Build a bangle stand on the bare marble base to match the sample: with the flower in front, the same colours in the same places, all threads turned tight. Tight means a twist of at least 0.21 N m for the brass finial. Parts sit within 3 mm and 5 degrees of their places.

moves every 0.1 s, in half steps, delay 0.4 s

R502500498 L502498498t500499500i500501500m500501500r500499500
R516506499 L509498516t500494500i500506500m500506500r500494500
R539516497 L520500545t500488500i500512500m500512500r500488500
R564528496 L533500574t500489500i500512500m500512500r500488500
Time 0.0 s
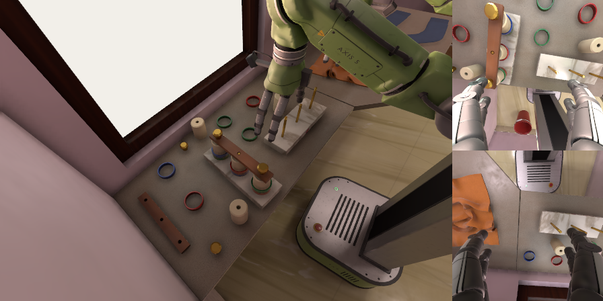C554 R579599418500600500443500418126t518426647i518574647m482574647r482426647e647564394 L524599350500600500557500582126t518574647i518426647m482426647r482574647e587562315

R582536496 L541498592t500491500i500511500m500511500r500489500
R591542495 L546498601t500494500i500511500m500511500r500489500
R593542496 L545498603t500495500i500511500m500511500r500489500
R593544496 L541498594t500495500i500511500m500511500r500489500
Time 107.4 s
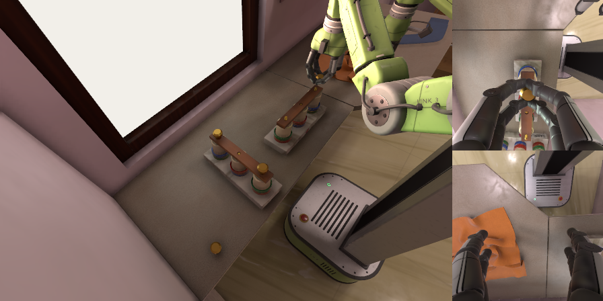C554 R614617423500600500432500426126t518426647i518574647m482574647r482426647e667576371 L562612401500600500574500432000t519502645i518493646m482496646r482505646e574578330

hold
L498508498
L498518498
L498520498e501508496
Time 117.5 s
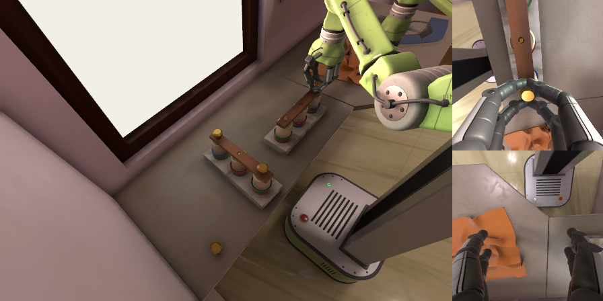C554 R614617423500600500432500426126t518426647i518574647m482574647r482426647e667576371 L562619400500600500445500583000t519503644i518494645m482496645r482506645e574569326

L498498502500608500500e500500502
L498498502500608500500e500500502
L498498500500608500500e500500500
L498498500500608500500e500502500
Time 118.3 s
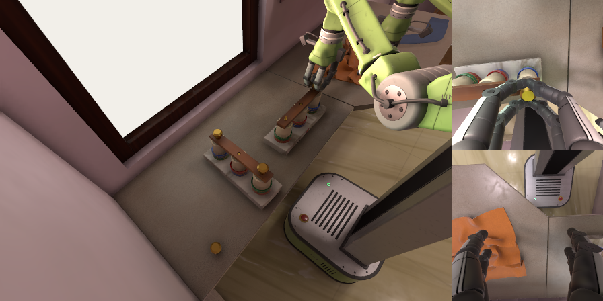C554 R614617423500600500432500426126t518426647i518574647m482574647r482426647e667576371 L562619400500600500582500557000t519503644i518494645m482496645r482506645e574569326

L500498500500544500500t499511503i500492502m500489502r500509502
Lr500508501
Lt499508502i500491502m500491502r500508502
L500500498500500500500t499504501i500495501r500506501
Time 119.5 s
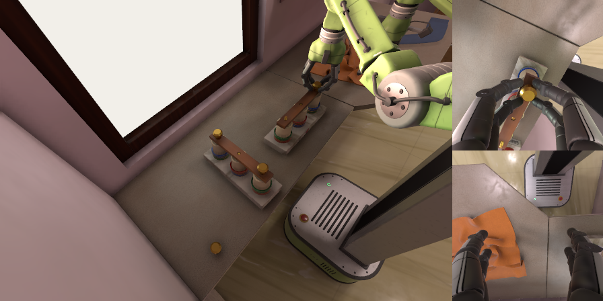C554 R614617423500600500432500426126t518426647i518574647m482574647r482426647e667576371 L561619401500600500595500469014t519515647i518485647m482485647r482516647e574568326

L500500498500390500500
L500500498500390500500
L500500500500392500500
L500500500500392500500
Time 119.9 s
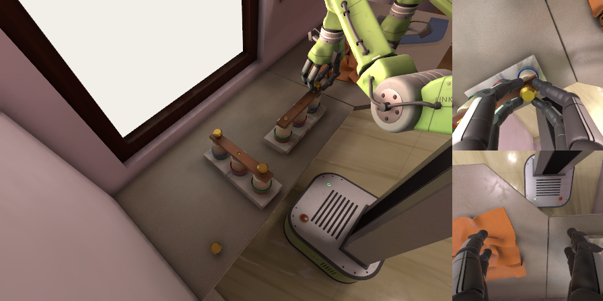C554 R614617423500600500432500426126t518426647i518574647m482574647r482426647e667576371 L561619401500600500591500541013t519515647i518486647m482485647r482515647e574572327

L500500500500390500500
L500500500500390500500e500506500
L500500500500392500500e500496498
L500498498500392500500
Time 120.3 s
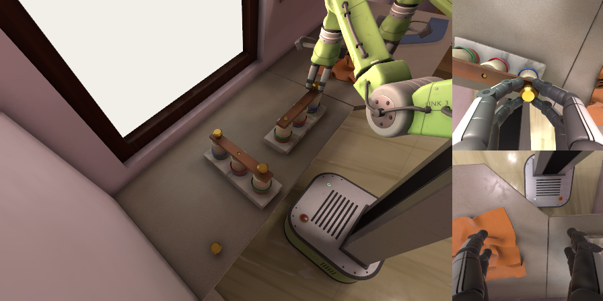C554 R614617423500600500432500426126t518426647i518574647m482574647r482426647e667576371 L561619400500600500536500593013t519515647i518486647m482485647r482515647e574577328

L500500498500390500500e500502500
L500500500500390500500e500500500
L500500500500390500500e500500500
L500500500500392500500e500502500
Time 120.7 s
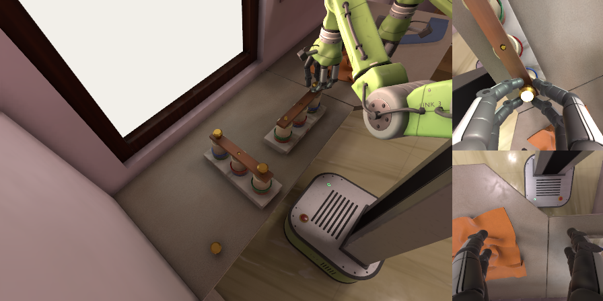C554 R614617423500600500432500426126t518426647i518574647m482574647r482426647e667575371 L561619401500600500459500591013t519515647i518486647m482485647r482515647e574578328

L500498498500392500500e500500498
L500498498500390500500e500500498
L500500500500390500500e500500498
L500500500500390498500e500500500
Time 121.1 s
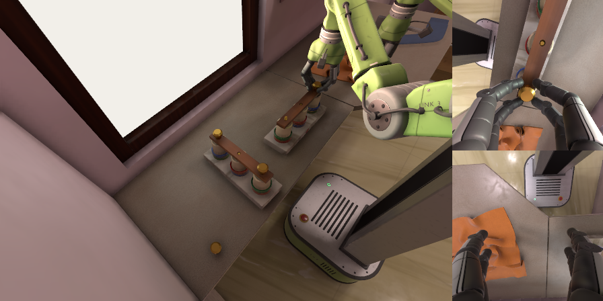C554 R614618423500600500432500427126t518426647i518574647m482574647r482426647e667575371 L561619401500600500407500536013t519515647i518486647m482485647r482515647e574579328

L500500500502390498500e500498498
L500500498500390500500e500500498
L500500498500392500500e500500500
L500498500500392500500e500500500
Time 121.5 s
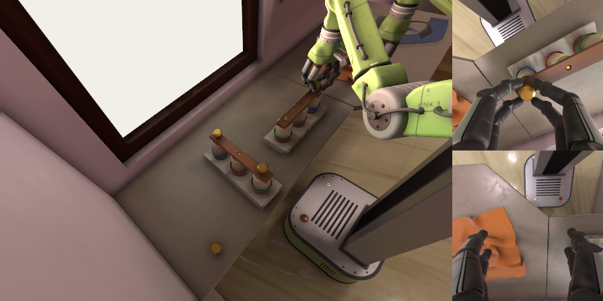C554 R614617423500600500432500426126t518426647i518574647m482574647r482426647e667575371 L561619401499600500409499459013t519515647i518486647m482485647r482515647e574579328

L500498500500390500500e500498500
L500500498500390500500e500500500
L500500498500390500500t500494500i500505500m500506500r500495500e500502500
L500500500500392500500
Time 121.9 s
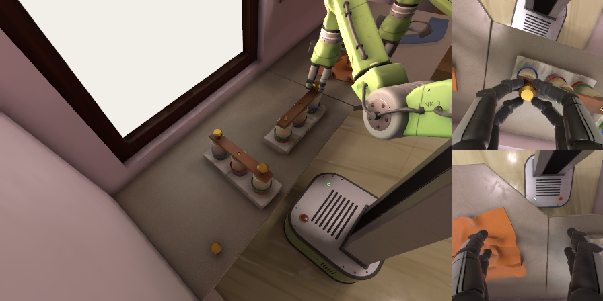C554 R614617423500600500432500426126t518426647i518574647m482574647r482426647e667575371 L561619400500600500464500407013t519515647i518486647m482485647r482515647e574579328

L500498500502414500500t500494500i500505500m500506500r500494500
L500498500502456500500t500500499i500506500m500506500r500494500
L500500500500488500500i500500499m500506500r500494500
Lt500492497i500509496m500509496r500491496
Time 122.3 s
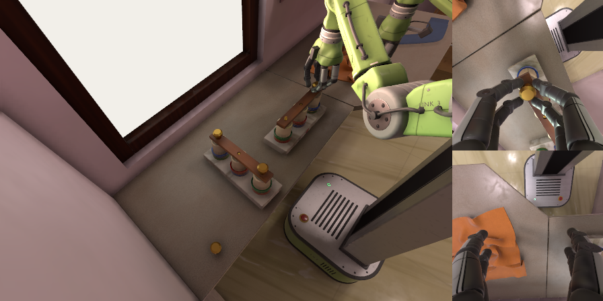C554 R614617423500600500432500426126t518426647i518574647m482574647r482426647e667575371 L561619400500600499541500409012t519514647i518486647m482486647r482514647e574579328

Lt500480491i500524487m500523486r500476486
L500500498t500472485i500535478m500533476r500466476
L500500498500524500500i500534478m500533477r500467477
L500498498500564500500
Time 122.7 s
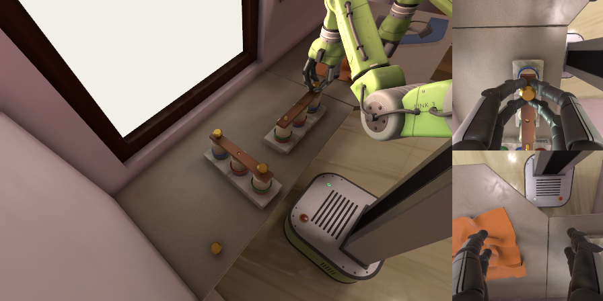C554 R614617423500600500432500426126t518426647i518574647m482574647r482426647e667575371 L562619401500600500573500431004t519511647i518491647m482492648r482509648e574581329

L500498498500596500500
L500498498500606500500t499478486i500535476m500534476r500466476
L498498498500608500500t499475483i500538471m500537471r500462471
L498498498500608500500t499472480i500542467m500541466r500459466
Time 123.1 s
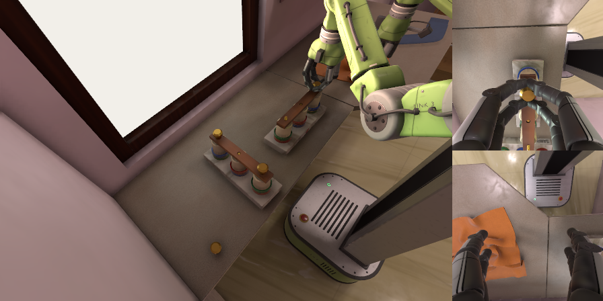C554 R614618423500600500432500426126t518426647i518574647m482574647r482426647e667575371 L562619401500600499569500427000t520504645i518494645m482496645r482506646e574580329

L498498498500608500500t499471478i500543464m500542464r500457464
L498498498500608500500
L498498498500608500500t499471479
L498498498502608500500
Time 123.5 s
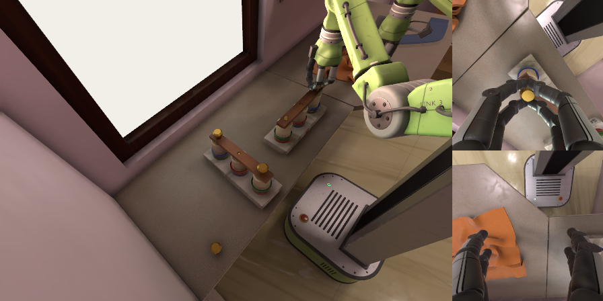C554 R614618423500600500432500426126t518426647i518574647m482574647r482426647e667575371 L562619401500600500504500400000t520503645i518494645m482496645r482505645e574577328

L498498498502608500500
L498498498500608502500
L498498498500610502500
L498498500500608500500
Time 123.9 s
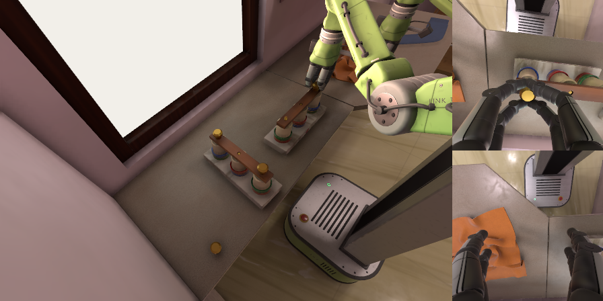C554 R614617423500600500432500426126t518426647i518574647m482574647r482426647e667575371 L562619401500600500433500426000t520503644i518494645m482496645r482505645e574574327

L496498499500608500500e500496500
L496498499502608502500
L498498500502608502500e500502500
L498498500500608500500e500500500
